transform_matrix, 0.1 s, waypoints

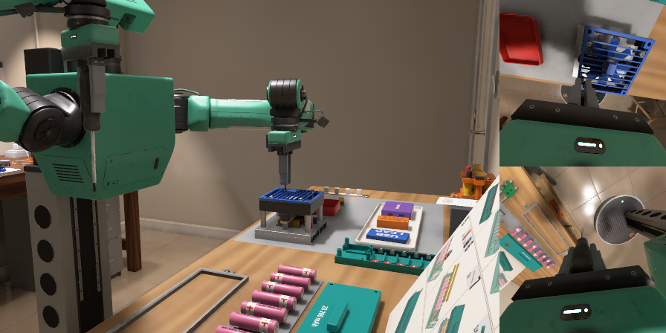R 333 -327 304, -1 0 -100, -95 32 1, 29. L 501 116 117, 0 0 -100, 3 -100 0, 7. Base. Camera 877 -852 309, -43 89 -15, 90 44 -1
right matrix: -0.316 -0.949 -0.011 0.333 -0.949 0.316 -0.004 -0.327 0.007 0.009 -1.000 0.304; gripper: 0.029
left matrix: 1.000 0.028 0.003 0.501 0.028 -1.000 -0.001 0.116 0.003 0.001 -1.000 0.117; gripper: 0.007
base: 0.000 0.000 0.000

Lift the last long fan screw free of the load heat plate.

right matrix: -0.311 -0.950 -0.010 0.334 -0.950 0.311 0.002 -0.327 0.002 0.010 -1.000 0.304; gripper: 0.000
left matrix: 1.000 0.028 0.003 0.500 0.028 -1.000 -0.001 0.116 0.003 0.001 -1.000 0.110; gripper: 0.000
